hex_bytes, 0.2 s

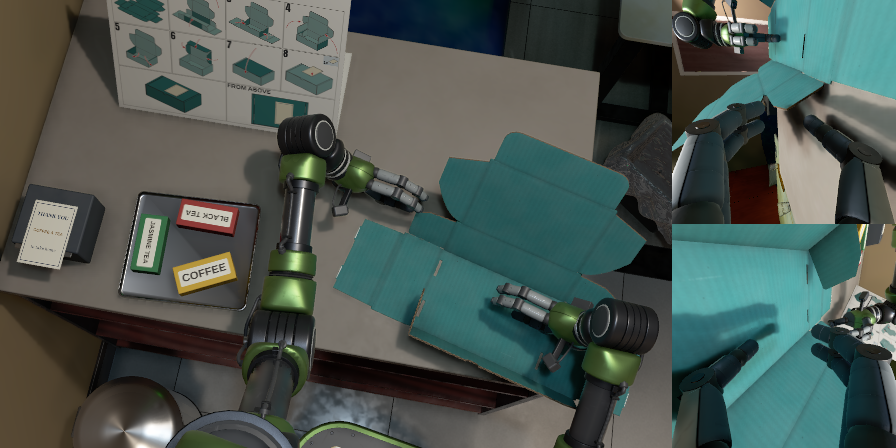R 308 1320 259, -70 60 39, -54 -80 28, 58, tips 0 -37 145, 12 38 147, -12 38 147. L 141 1311 442, 89 25 -38, -21 97 16, 43, tips 0 30 145, 12 -29 147, -12 -29 147. Base. Camera 1365, 0 96 29, 100 0 0

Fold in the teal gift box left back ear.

80080080080080080044E8008008008008008008008008008297E58B38218007F2A84800800800800800800800800800800800800
